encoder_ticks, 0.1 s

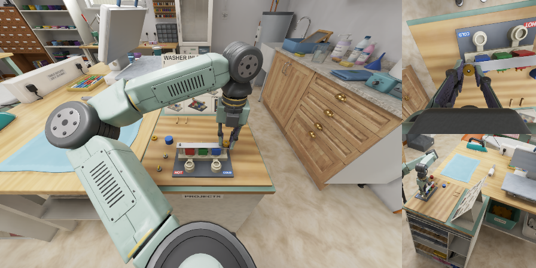R joints -52 108 60 121 58 104 -71, 556 -87 106, 0 0 -100, 14 99 0, 23. Torso joints 559. Base. Head 0 43. Camera 239 0 434, 73 0 -68, 0 -100 0
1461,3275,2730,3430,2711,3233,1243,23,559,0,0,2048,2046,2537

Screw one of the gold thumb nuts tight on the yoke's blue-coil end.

1466,3267,2726,3431,2713,3241,1578,0,559,0,0,2048,2046,2537
